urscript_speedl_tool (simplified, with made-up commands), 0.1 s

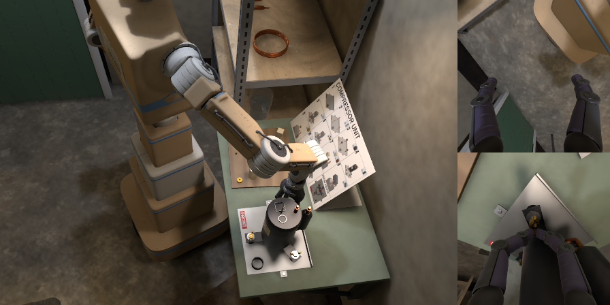R 252 1314 617, -10 98 -19, 74 -5 -67, 0, tips 0 -6 145, 0 8 146. L -354 1539 1327, 3 100 9, -26 9 -96, 126, tips 0 74 146, 0 -73 147. Base. Camera 2181, 3 84 55, 100 -4 0

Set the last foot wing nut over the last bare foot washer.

right: speedl(in_tool([0.007, 0.000, 0.017, -0.02, 0.01, 0.01]), a=5)
right: rq_move(255)
right: set_thumb([0.000, 0.000, 0.000])
right: set_index([0.000, 0.000, 0.000])
left: speedl(in_tool([0.000, 0.000, 0.000, 0.00, 0.00, 0.00]), a=5)
left: rq_move(0)
left: set_thumb([0.000, 0.000, 0.000])
left: set_index([0.000, 0.000, 0.000])
set_base([0.000, 0.000, 0.00])
